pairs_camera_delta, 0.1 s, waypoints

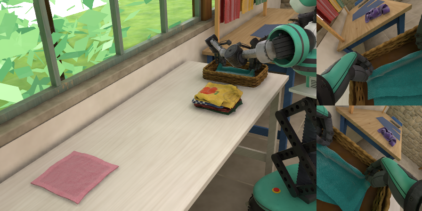R 577 -227 2210, -5 87 50, 40 -44 81, 0, tips 18 46 122, 25 57 126, 5 55 125, -12 49 121, -28 52 109. L 418 -263 2299, 19 90 39, -45 43 -78, 0, tips 17 -49 120, 23 -56 125, 3 -56 125, -13 -51 122, -27 -53 109. Base. Camera 880, -7 -89 -45

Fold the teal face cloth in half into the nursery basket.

R: position x=-8 y=-13 z=-19 rotation rx=+0.1 ry=+0.2 rz=+0.0 thumb thumb_x=+1 thumb_y=+21 thumb_z=-11 index index_x=-5 index_y=-18 index_z=-8 middle middle_x=+0 middle_y=-6 middle_z=-3 ring ring_x=+0 ring_y=+1 ring_z=+0 little little_x=+0 little_y=+1 little_z=+0 | L: position x=-13 y=-14 z=-29 rotation rx=+0.0 ry=+0.7 rz=+0.3 grip=+1 thumb thumb_x=+1 thumb_y=-16 thumb_z=-8 index index_x=-2 index_y=+15 index_z=-6 middle middle_x=+1 middle_y=+8 middle_z=-4 ring ring_x=+0 ring_y=+0 ring_z=+0 little little_x=-1 little_y=-2 little_z=+0 | base forward=+0 left=+0 turn_left=+0.0
